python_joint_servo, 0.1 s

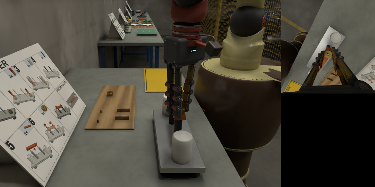R joints -32 7 32 97 -1 45 107, 472 273 158, -1 -1 -100, 97 26 -1, 28. Torso joints 262. Camera 731 699 410, -30 -86 -41, -94 33 0
arm.servo_j([-0.556, 0.117, 0.560, 1.688, -0.012, 0.785, 1.872])
arm.gripper.move(0.028)
torso.move(0.262)

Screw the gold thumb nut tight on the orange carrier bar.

arm.servo_j([-0.553, 0.121, 0.560, 1.684, -0.007, 0.787, 2.088])
arm.gripper.move(0.019)
